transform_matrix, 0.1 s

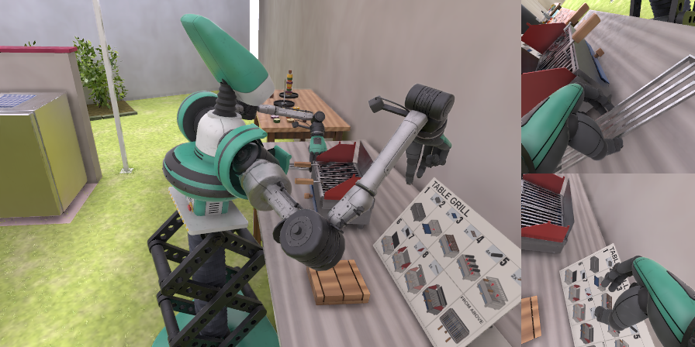R 345 -457 365, 0 0 -100, 91 42 0, 32, tips 15 23 124, 24 71 126, 6 71 125, -10 41 66, -21 40 60. L 532 183 65, -2 -4 -100, 51 86 -4, 43, tips 15 -16 125, 24 -74 125, 7 -74 125, -10 -41 58, -22 -41 52. Base. Camera -282 -909 709, 40 79 -45, 90 -44 2
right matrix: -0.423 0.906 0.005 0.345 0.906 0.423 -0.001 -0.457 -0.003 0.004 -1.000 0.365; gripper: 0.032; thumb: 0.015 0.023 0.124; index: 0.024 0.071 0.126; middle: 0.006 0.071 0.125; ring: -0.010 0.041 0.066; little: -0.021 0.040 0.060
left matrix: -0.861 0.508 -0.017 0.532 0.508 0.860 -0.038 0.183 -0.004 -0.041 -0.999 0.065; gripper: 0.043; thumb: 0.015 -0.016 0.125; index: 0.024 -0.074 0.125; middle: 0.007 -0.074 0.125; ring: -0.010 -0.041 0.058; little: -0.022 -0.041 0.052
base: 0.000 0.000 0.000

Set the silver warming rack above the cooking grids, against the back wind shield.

right middle: 0.006 0.070 0.125; ring: -0.010 0.041 0.065
left matrix: -0.861 0.508 -0.019 0.532 0.508 0.860 -0.037 0.184 -0.002 -0.042 -0.999 0.073; gripper: 0.028; thumb: 0.019 -0.057 0.111; index: 0.022 -0.055 0.120; middle: 0.006 -0.054 0.118; ring: -0.010 -0.042 0.056; little: -0.022 -0.042 0.051
